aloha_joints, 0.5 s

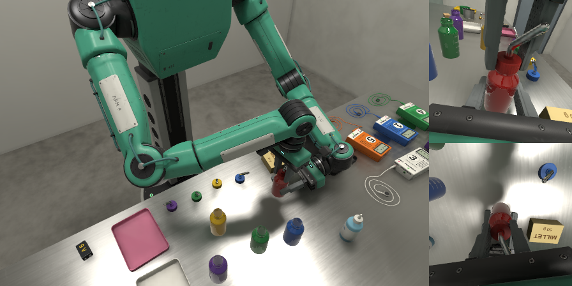R joints 53 11 -64 91 -128 105 159, 556 16 93, 0 -1 -100, -100 5 0, 31. L joints 30 17 -37 70 -74 82 -90, 555 16 40, -30 -92 -25, -95 31 0, 43. Torso joints 712. Camera 834 -429 711, -57 42 -70, 61 79 -2
[0.530, 0.304, -0.641, 1.228, -1.290, 1.432, -1.578, 0.39, 0.922, 0.185, -1.111, 1.582, -2.236, 1.839, 2.774, 0.28, 0.712]

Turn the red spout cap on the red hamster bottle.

[0.530, 0.302, -0.643, 1.231, -1.294, 1.426, -1.575, 0.30, 0.922, 0.188, -1.112, 1.584, -2.236, 1.840, 2.776, 0.64, 0.712]
